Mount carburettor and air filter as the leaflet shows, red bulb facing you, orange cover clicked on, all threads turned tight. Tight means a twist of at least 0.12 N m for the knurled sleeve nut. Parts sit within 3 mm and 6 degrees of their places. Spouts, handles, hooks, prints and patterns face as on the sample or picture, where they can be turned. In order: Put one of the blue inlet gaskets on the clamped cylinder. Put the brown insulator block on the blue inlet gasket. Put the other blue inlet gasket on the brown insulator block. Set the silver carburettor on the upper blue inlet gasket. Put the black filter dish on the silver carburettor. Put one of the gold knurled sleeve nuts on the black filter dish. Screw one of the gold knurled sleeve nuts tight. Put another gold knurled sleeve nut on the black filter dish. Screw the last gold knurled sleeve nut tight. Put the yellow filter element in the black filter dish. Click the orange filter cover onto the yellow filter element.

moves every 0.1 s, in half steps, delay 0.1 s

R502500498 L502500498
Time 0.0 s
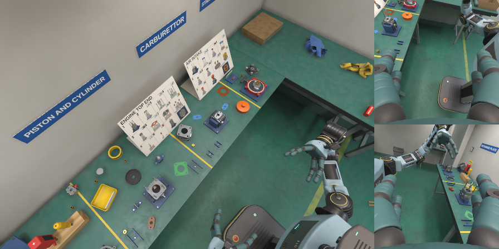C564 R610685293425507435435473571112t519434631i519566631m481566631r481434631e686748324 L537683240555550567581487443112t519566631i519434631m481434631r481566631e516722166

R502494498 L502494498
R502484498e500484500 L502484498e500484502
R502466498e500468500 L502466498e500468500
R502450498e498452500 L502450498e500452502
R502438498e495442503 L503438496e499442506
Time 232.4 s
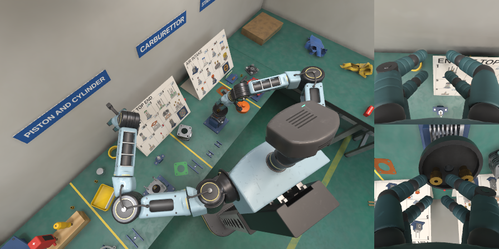C564 R546735399472592527431500428025t518479630i519521631m481516630r481484629e637669388 L414700352450577540563500578026t518521631i519479631m481478631r481521631e449672255

R502498498500496500500r500496501
R501498496500476500500t500500501m500502501
R499498494500450500500
R500500492500412500500
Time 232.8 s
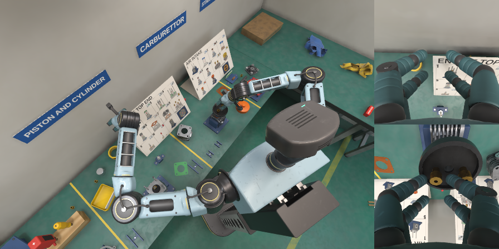C564 R546735399470592525437500422026t518479631i519521631m481520631r481480630e637669388 L414700352450577540563500578026t518521631i519479631m481478631r481521631e449672255

R500500490500384500500
R500500488500366502500
R501498486500358502500
R503498486500356502500
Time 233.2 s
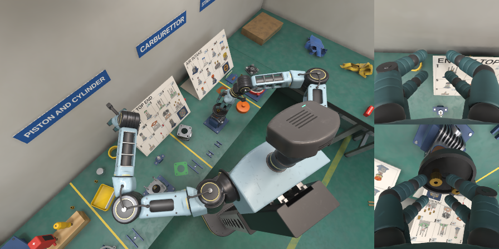C564 R545735396462593500501500400026t518479631i519521631m481521631r481479631e641670387 L415699352450577540563500578026t518521631i519479631m481478631r481521631e449672255

R505498485500356502500e452512513
R509498488500356502500m500501500e436506515
R511498488500356502500 Le500498502
R514498491500356502500
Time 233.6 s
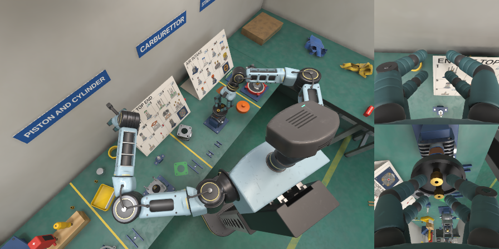C564 R546735394473592473570500428026t518479631i519521631m481520631r481479631e634672389 L414700352450577540563500578026t518521631i519479631m481478631r481521631e449672255

R514498493500356502500
R515500497500356500500
R516498499500356500500
R516498503500356500500
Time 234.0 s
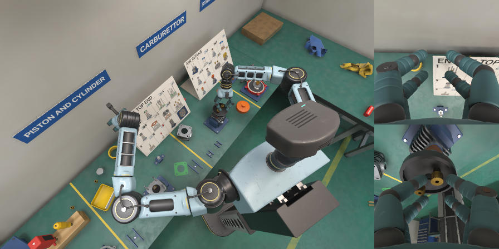C564 R549735393507592462598500518026t518479631i519521631m481521631r481479631e620672390 L414699352450577540563500578026t518521631i519479631m481478631r481521631e449672255

R513498505500358500500
R512498509502358500500
R510498510502358500500
R508500512500356500500
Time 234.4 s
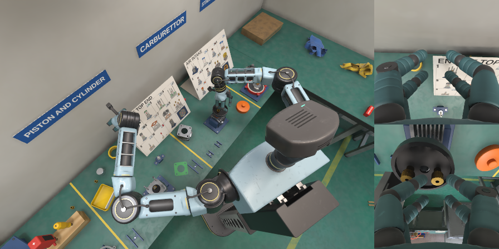C564 R552735394533592481549500587026t518479631i519521631m481521631r481479631e609671390 L414700352450577540563500578026t518521631i519479631m481478631r481521631e449672255

R503498513500356500500
R500500512500358500500e502476500
R498498512500358500500t500506500i500494500m500495500r500505501e520468502
R498500512500358500500i500490500r500509501
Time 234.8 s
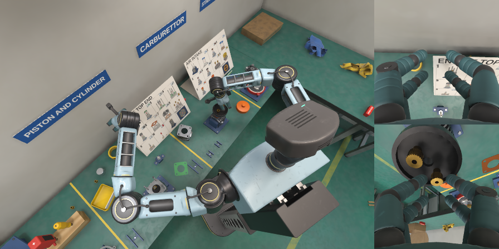C564 R552735397536592514465500594025t518479631i519521631m481521631r481479631e607668389 L414700352450577540563500578026t518521631i519479631m481478631r481521631e449672255

R496498509500362500500t500506500i500495500m500495500r500504500
R495498505500382500500t500505500i500495500m500495500r500506500
R495498503500412500500t500501500i500500499m500495500
R500500500500470500500t500507497i500490496m500492497r500510496
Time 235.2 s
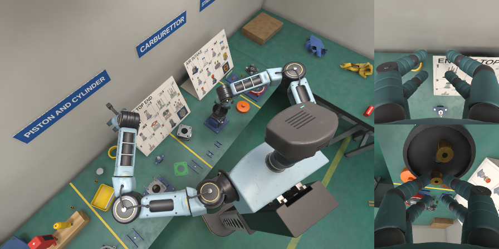C564 R550735400516592535409500541014t518486632i519515631m481515631r481486631e614663390 L414699352450577541563500578026t518521631i519479631m481478631r481521631e449673255

R504500499500526500500t500519490i500471484m500475486r500526485
R507500495500580500500t500528483i500459472m500464474r500536473
R510498492500616500500t500526485i500462474m500471479r500528479
R511498488500636500500m500473480
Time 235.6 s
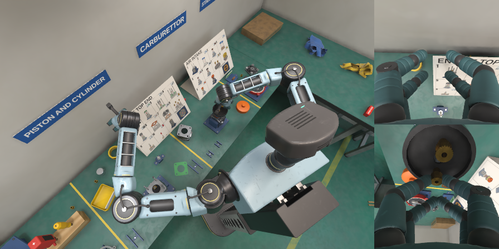C564 R551735399522592532418500557009t518488630i519513630m481506627r481496627e614664390 L414699352450577540563500578026t518521631i519479631m481478631r481521631e449673255

R509498488500642500500t500529482i500459468m500468475r500531475
R507498485500644500500t500531479i500456463m500465470r500534470
R503498484500642500500t500532478i500455461m500464468r500535468
R501498484500642500500
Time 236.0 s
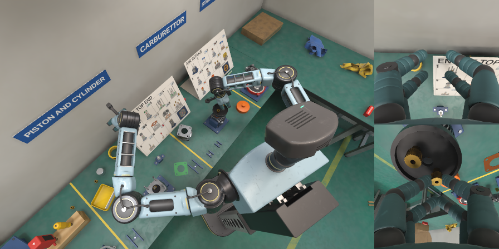C564 R552735397538592508478500598009t518488630i519513630m481506627r481496627e607668389 L414700352450577540563500578026t518521631i519479631m481478631r481521631e449673255

R499498485500642500500e512514502
R495498487500642500500
R492498488500642500500
R492498490500642500500
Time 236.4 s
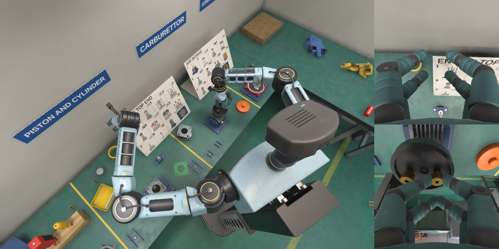C564 R552735394531592476561500579008t518488630i519513630m481506627r481496627e609671390 L414699352450577540563500578026t518521631i519479631m481478631r481521631e449672255

R491496492500638500500
R491496496500618500500
R493496496500592500500
R496496497500556500500
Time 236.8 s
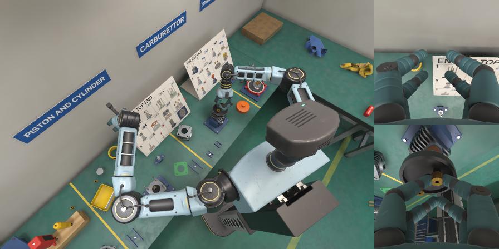C564 R549735393504592462600500509008t518488630i519513630m481506627r481496627e620673390 L414700352450577540563500578026t518521631i519479631m481478631r481521631e449672254

hold
hold
hold
hold
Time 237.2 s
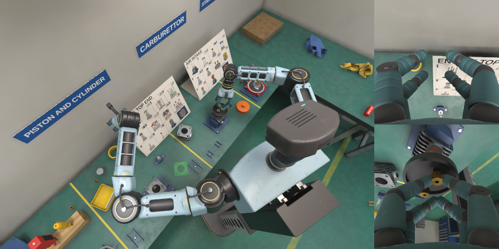C564 R548735393494592462599500485008t518488630i519513630m481506627r481496627e624673390 L414700352450577540563500578026t518521631i519479631m481478631r481521631e449672254

R500496498500514500500
R500496498500532500500
R498496500500554502500e531492498
R496496499500570502500
R496496501500580500500
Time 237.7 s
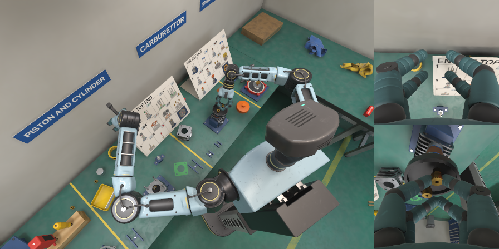C564 R548735393488592463595500469008t518488630i519513630m481506627r481496627e627673390 L414700352450577540563500578026t518521631i519479631m481478631r481521631e449672254

R496496501500582500500
R496498501500572500500
R498496500500556500500
R500496498500534500500
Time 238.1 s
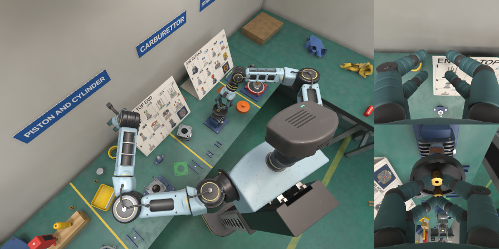C564 R546735394472592473570500429008t518488630i519513630m481506627r481496627e634672389 L414699352450577540563500578026t518521631i519479631m481478631r481521631e449673255

hold
hold
Rt501531479i500455460
hold
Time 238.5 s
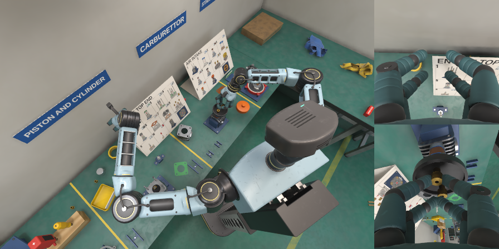C564 R546735394469592477559500419008t518488630i519513630m481506627r481496627e637672388 L414700352450577540563500578026t518521631i519479631m481478631r481521631e449673255

R501496496502502500500
R500498498502512500500
R500498500500528500500
R500498502500548500500
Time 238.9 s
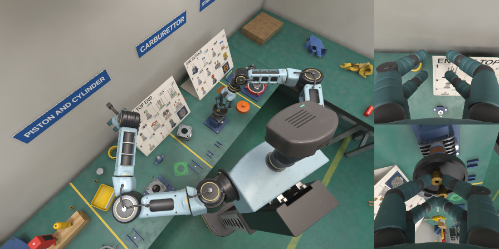C564 R546735394468592478557500418008t519488630i519513630m481506627r481496627e637672388 L414699352450577540563500578026t518521631i519479631m481478631r481521631e449673255

R500496502500564500500
R500496502500562500500
R500496502500550500500
R500498500500530500500
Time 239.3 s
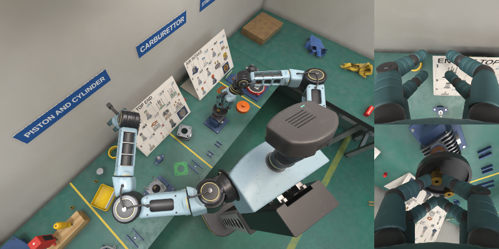C564 R545735395462592489528500404008t519488630i519513630m481506627r481496627e640671387 L414700352450577540563500578026t518521631i519479631m481478631r481521631e449673255

hold
R500496498500506498500
hold
hold
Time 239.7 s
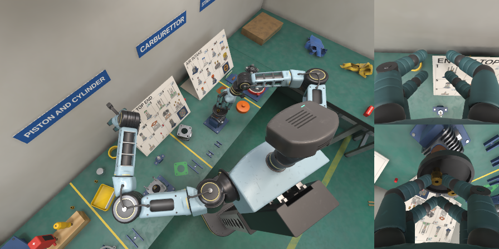C564 R545735396461592494515500401008t519488630i519513630m481506627r481496627e641670387 L415699352450577540563500578026t518521631i519479631m481478631r481521631e449673255

hold
R502496498500514500500
R502496500500530500500
R502496500500540500500
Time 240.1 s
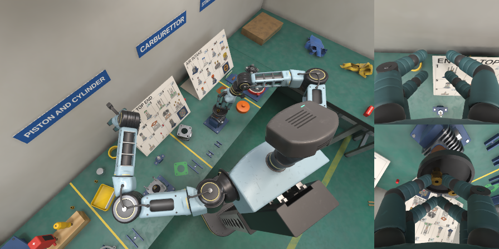C564 R545735396461592496510500401008t519488630i519513630m481506627r481496627e641670387 L415699352450577540563500578026t518521631i519479631m481478631r481521631e449673255

R502496500500540500500e498490500
R502496500500528500500
hold
hold
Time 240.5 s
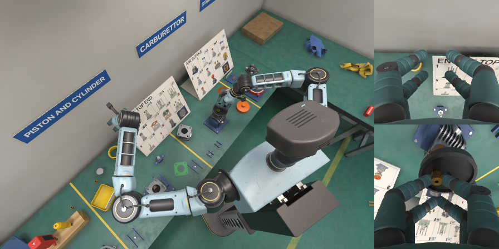C564 R545735397461592504490500401008t519488630i519513630m481506627r481496627e641669387 L414699352450577540563500578026t518521631i519479631m481478631r481521631e449672255

hold
hold
R502496498500516500500
R502496500500532500500
R502496500500542500500
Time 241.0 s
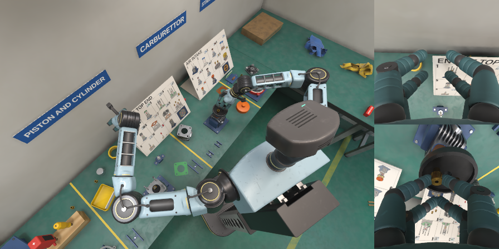C564 R545735397461592505487500401008t519488630i519513630m481506627r481496627e641669387 L414700352450577540563500578026t518521631i519479631m481478631r481521631e449672255

R502496500502540500500
R502496500502528500500
R502496498500516500500
hold
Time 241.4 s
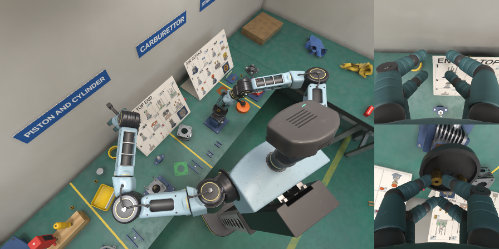C564 R545735398463592514464500407008t518488630i519513630m481506627r481496627e641669387 L415699352450577540563500578026t518521631i519479631m481478631r481521631e449672255

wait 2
Rt500525486i500462472m500471478r500528478
Rt500509496i500485493m500489494r500511494
Rt500499500i500501500m500501500r500499500
Rt500497500i500503500m500503500r500497500
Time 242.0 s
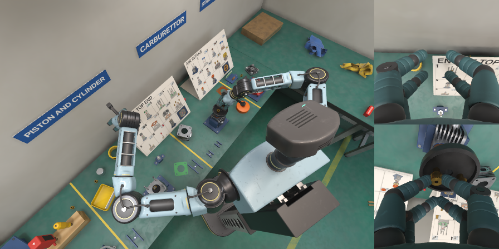C564 R545735398463592514463500407010t518487630i519513630m481507628r481496627e641669387 L415699352450577540563500578026t518521631i519479631m481478631r481521631e449672255

Rt500496500i500505500m500504500r500495500
Rt501494500i500507500m500508502r500490502
R502500498i500505501m500510503r500489503
Rr500490503
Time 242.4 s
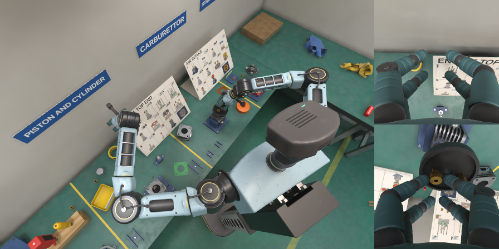C564 R545735398464592514463500407022t518481631i519519630m481513629r481488628e641669387 L414700352450577540563500578026t518521631i519479631m481478631r481521631e449672255

Rm500506502r500493502
hold
hold
R502476498m500502500 L480498488500496500500t500512500i500488500m500488500r500512500
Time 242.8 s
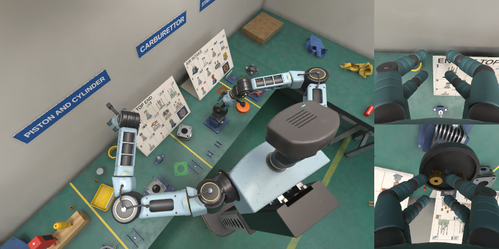C564 R545735398464592514463500407026t519479631i519521631m481520631r481480631e641669387 L414700352450577540563500578026t518521631i519479631m481478631r481521631e449672255

R504454501500498498500r500499500 L454498476500490500500t500524500i500476500m500476500r500524500
R508446510501492494500 L422498461500484500500t500532500i500468500m500468500r500532500
R514452521500484488500 L402502453500480500500m500476500
R521468535500476482500 L394516449500480502500
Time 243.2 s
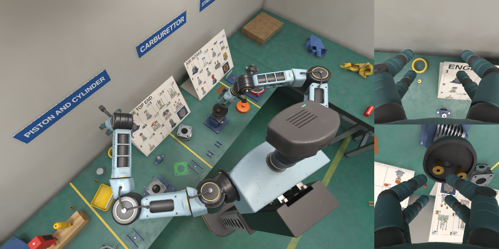C564 R546729398464592514464500407026t519479631i519521631m481521631r481480631e641667387 L407700349449577538559500580068t518543632i519459632m481459632r481541632e449672254

R527480545499470477500 L400538452502480502500
R531490549499466475500 L424572464502484502500
R533492550499464473500e476482505 L452600476500490502500
R533492550501464474500 L477620485
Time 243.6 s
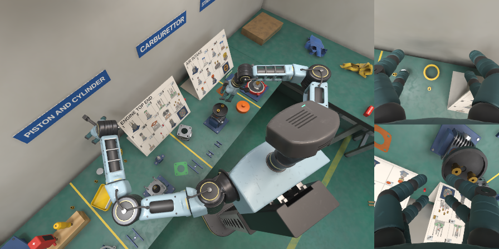C564 R551725406476597507483503401026t519479631i519521631m481521631r481479631e640665387 L388708341444577532549499587094t518555631i519446631m481445631r481555631e449673253

R533492550501464474500 L488626491500498502500
R534492550501464474500 L493630492
R533492550499464473500 L495630495502498500500
R534494550501464474500 L495628493500498500500
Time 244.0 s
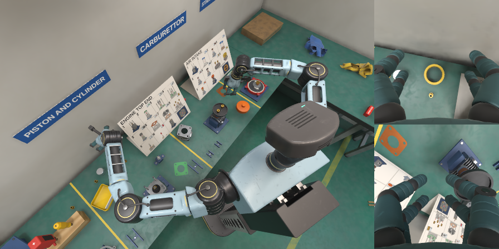C564 R556724414489599504503504400026t519479631i519521631m481521631r481479631e635662388 L385728339443577530548500588094t518555631i519445631m481445631r481555631e450678253

R533494550503464474500 L495624495500498500500e504534531
R533494550507464475500 L495614493500498500500
R534492550509464475500 L497600495
R534492550511464476500 L497580495
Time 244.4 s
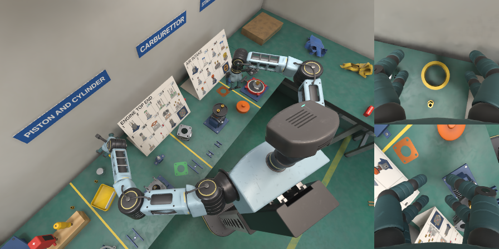C564 R562723424505600505529503404026t519479631i519521631m481521631r481479631e630661389 L384753338443577530546500589094t518555631i519445631m481445631r481555631e450684258

R535494548511464476500 L499560496
R535494548513464476500 L501534496
R535494548515464477500
R533494548517464477500
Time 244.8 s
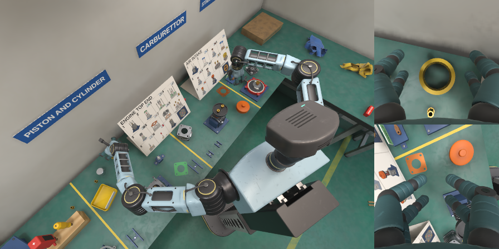C564 R568722434518597514550503413026t519479631i519521631m481521631r481479631e627660390 L383763338443577530546500589094t518555631i519445631m481445631r481555631e451689261

R535494548519464479500
R535494548519464479500
R535494548518464481500
R533494546518464481500
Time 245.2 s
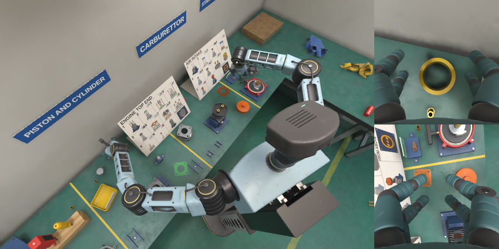C564 R574721443525592529568504427026t519479631i519521631m481521631r481479631e627659389 L383763338443577530546500589094t518555631i519445631m481445631r481555631e451689261

R533494546518464481500
R530494541516468481500
R527496536513472484500
R523496529511478488500
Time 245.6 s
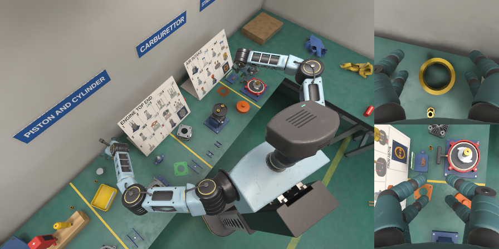C564 R579720450528586542581502441026t519479631i519521631m481521631r481479631e629658389 L383763338443577530546500589094t518555631i519445631m481445631r481555631e451689262

R518498522510482492500
R512498511
hold
hold
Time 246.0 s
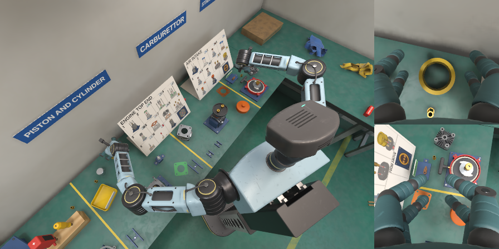C564 R582720455528582550588500452026t519479631i519521631m481521631r481479631e632658389 L383763338443577530546500589094t518555631i519445631m481445631r481555631e451689262

R502498498500500498500
hold
hold
R502500498 L504518501500498502500
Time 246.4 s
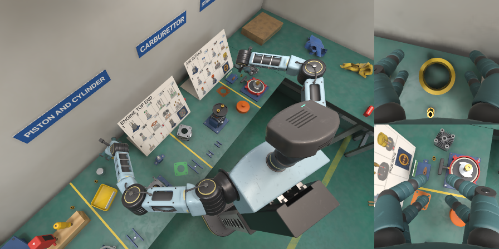C564 R582719455528582550588499452026t519479631i519521631m481521631r481479631e631658389 L383763338443577530546500589094t518555631i519445631m481445631r481555631e451689262

L506538501
L504550501
L504550501
L502544498
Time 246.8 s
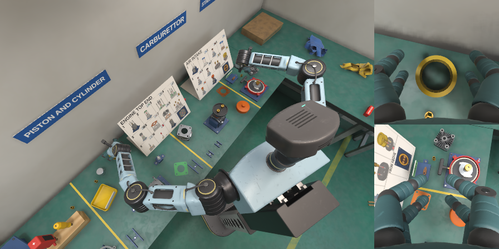C564 R582719455528582550588499452026t519479631i519521631m481521631r481479631e631658389 L383768338443576529545500589094t518555631i519445631m481445631r481555631e452692264

L502536498
L504522499
hold
hold
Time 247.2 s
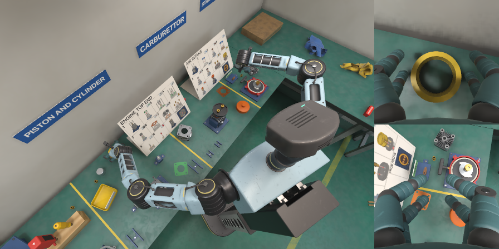C564 R582720455528582550588499452026t519479631i519521631m481521631r481479631e631658389 L383775338442576529545500589094t518555631i519445631m481445631r481555631e454695267

L502498498t500495500i500506500m500506500r500494500
Lt500489500i500511500m500511500r500489500
Lt500497500i500502500m500501500r500498500
Lt500495501i500509501m500509501r500491501
L502498498t500496500i500504500m500504500r500495500
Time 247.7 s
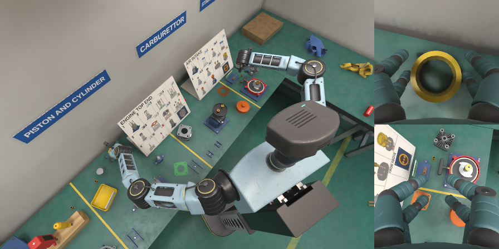C564 R582720455528582550588499452026t519479631i519521631m481521631r481479631e631658389 L383776338442576529545500589080t518548631i519452631m481452631r481548631e454696267

Lt500497500m500503500r500496500
Lt500497499m500498499r500502499
Lt500496500i500508500m500509500r500491500
Lt500489499i500519498m500521499r500479499
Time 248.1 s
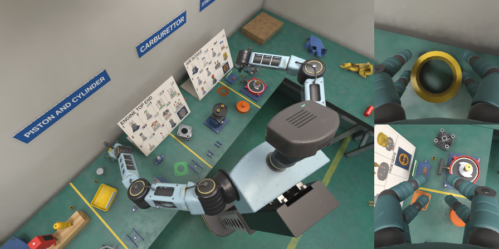C564 R582720455528582550588499452026t519479631i519521631m481521631r481479631e631658389 L383776338442576529545500589071t518544631i519456631m481452631r481547631e454696268

Lt500484499i500527496m500530497r500470497
Lt500503500i500493500m500503500r500499500
Lr500499500
Lm500504500
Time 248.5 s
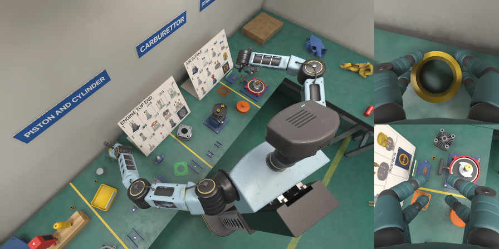C564 R582720455528582550588499452026t519479631i519521631m481521631r481479631e631658389 L383776338442576529545500589051t518537631i519469631m481454631r481545631e454696268

Lr500497500
Lm500505500r500496500
Lr500495500
L502494498m500506500
L502474498r500494500
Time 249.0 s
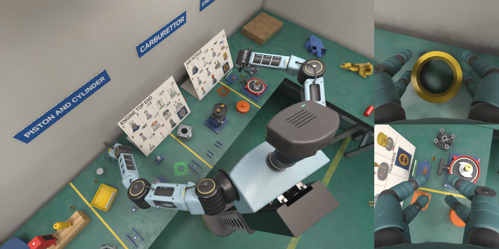C564 R582720455528582550588499452026t519479631i519521631m481521631r481479631e631658389 L383776338442576529545500589070t518543631i519457631m481454631r481546631e454696268

L505448497m500507500
L512424490r500493500
L520408484
L530394476m500507500r500492500
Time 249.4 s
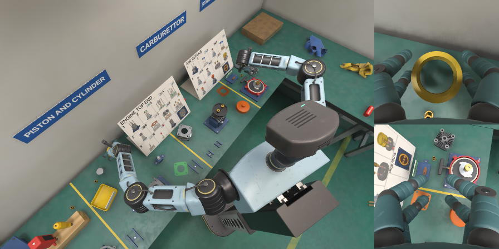C564 R582720455528582550588499452026t519479631i519521631m481521631r481479631e631658389 L384769338442576529545500589070t518543631i519457631m481454631r481546631e452692263

L537382471m500508500
L539376469r500492500
L541374468m500509500r500491500
L541372468
